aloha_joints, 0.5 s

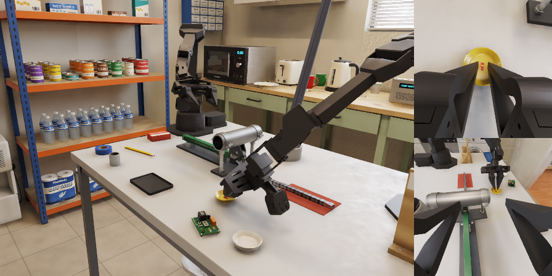R joints 43 -20 138 85 32 72, 259 -144 1045, 18 87 -45, 98 -15 10, 66. L joints 37 25 106 58 38 86, 383 94 872, -1 -65 -76, -100 -4 4, 14. Camera 915 603 1256, -63 -71 -31, -75 66 2
[0.645, 0.434, 1.855, 1.017, 0.657, 1.495, 0.21, 0.742, -0.340, 2.411, 1.480, 0.553, 1.252, 1.00]

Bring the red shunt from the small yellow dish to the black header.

[0.647, 0.447, 1.853, 1.024, 0.649, 1.481, 0.21, 0.742, -0.340, 2.411, 1.481, 0.553, 1.252, 1.00]
